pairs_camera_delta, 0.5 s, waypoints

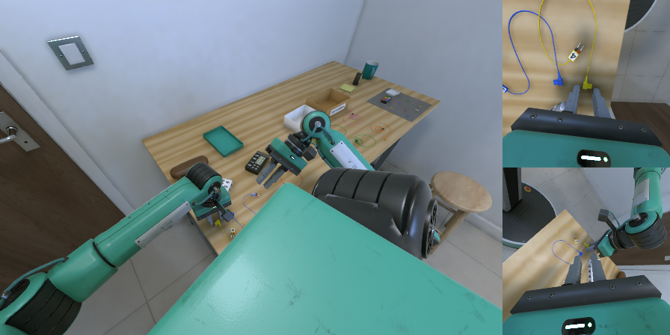R 37 41 589, -63 74 22, -74 -49 -46, 19. L -119 170 681, 0 66 75, -86 38 -33, 26. Camera 641, 0 -66 -75

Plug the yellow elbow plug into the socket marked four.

R: position x=+0 y=+0 z=+0 | L: position x=+0 y=+2 z=+3 rotation rx=-0.1 ry=+0.0 rz=+0.0 grip=-26
